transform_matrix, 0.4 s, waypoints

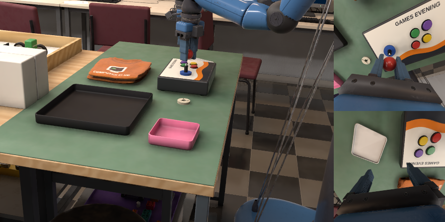R 515 -291 126, 0 0 -100, 0 100 0, 94. L 486 -48 123, 0 0 -100, -68 -73 0, 32. Base. Camera 501 1420 528, 3 -92 -39, -100 -5 5
right matrix: -1.000 0.000 0.002 0.515 0.000 1.000 0.004 -0.291 -0.002 0.004 -1.000 0.126; gripper: 0.094
left matrix: 0.731 -0.682 0.001 0.486 -0.682 -0.731 -0.004 -0.048 0.004 0.002 -1.000 0.123; gripper: 0.032
base: 0.000 0.000 0.000

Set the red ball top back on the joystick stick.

right matrix: -1.000 0.000 -0.001 0.514 0.000 1.000 0.000 -0.291 0.001 0.000 -1.000 0.127
left matrix: 0.727 -0.686 0.002 0.489 -0.686 -0.727 -0.004 -0.050 0.004 0.001 -1.000 0.115; gripper: 0.000
